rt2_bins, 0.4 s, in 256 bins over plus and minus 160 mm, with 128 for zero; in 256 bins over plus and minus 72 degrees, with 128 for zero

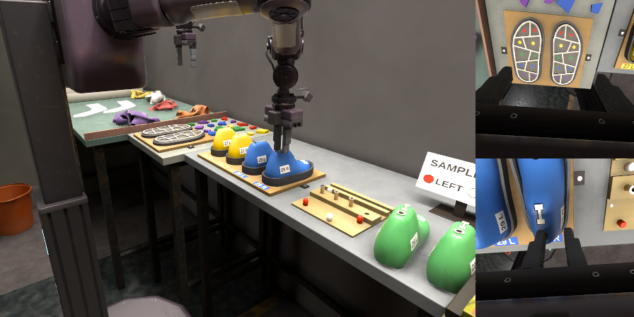R 454 -272 125, 0 0 -100, 1 -100 0, 24. L 482 358 328, 0 0 -100, 0 -100 0, 110. Base. Camera -178 -926 430, 55 76 -35, 81 -59 0

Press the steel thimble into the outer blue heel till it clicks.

0 127 128 117 127 128 128 199 127 128 128 128 128 128 0 128 128 128
